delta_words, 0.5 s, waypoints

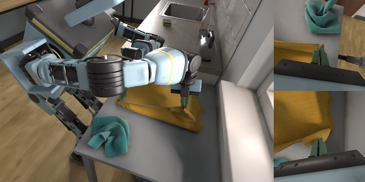R 246 516 498, 19 98 -10, 93 -21 -31, 3. L -23 574 572, -16 84 -53, -95 1 30, 5. Base. Camera 1437, 5 67 74, 100 -8 0

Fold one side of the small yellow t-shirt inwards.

R right 1 up 1 away 1 tipaway 0 close 2 L right 1 up 1 away 3 tipaway 0 open 2
